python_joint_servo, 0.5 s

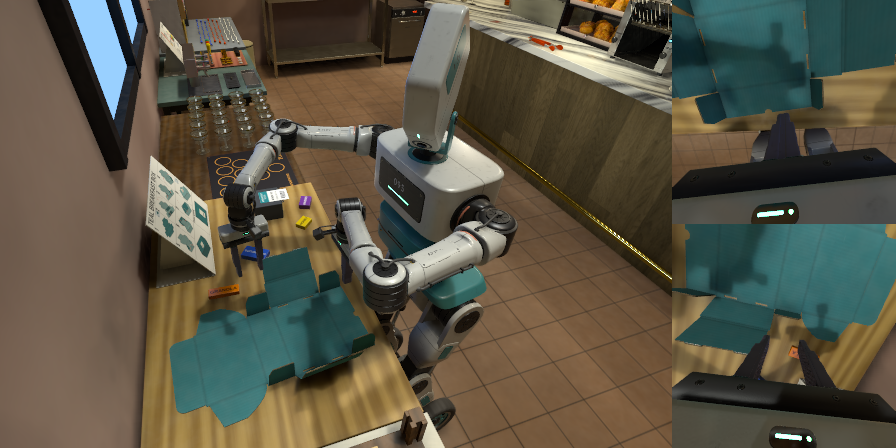R joints 96 29 -99 80 -84 83 -41, 541 -153 152, 2 2 -100, 100 2 2, 53. L joints 91 10 -97 117 -92 84 -75, 287 -15 121, 0 1 -100, -5 -100 -1, 0. Torso joints 367. Base. Camera 681 703 1008, -34 -69 -64, -90 44 0
right.servo_j([1.668, 0.511, -1.725, 1.401, -1.474, 1.449, -0.717])
right.gripper.move(0.053)
left.servo_j([1.594, 0.167, -1.697, 2.050, -1.608, 1.458, -1.304])
left.gripper.move(0.000)
torso.move(0.367)
base.move(0.000, 0.000, 0.000)

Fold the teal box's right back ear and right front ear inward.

right.servo_j([1.605, 0.322, -1.774, 1.198, -1.473, 1.400, -0.359])
right.gripper.move(0.061)
left.servo_j([1.513, -0.078, -1.760, 1.898, -1.690, 1.416, -1.198])
